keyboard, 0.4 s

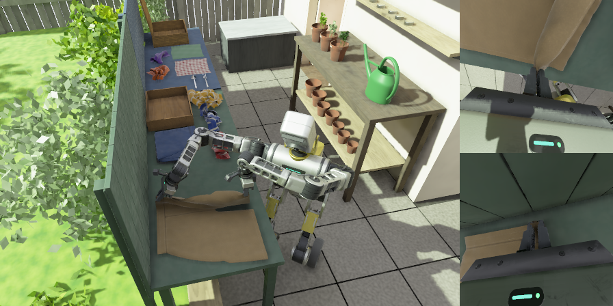R -383 1219 1054, -60 79 -12, -20 0 98, 8. L 40 1152 1017, 0 100 0, -20 0 98, 4. Base. Camera 2112, -2 66 75, 100 3 0

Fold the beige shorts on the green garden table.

R> d5 r16 s24 x1 L> d11 s25 i3 j1 x4
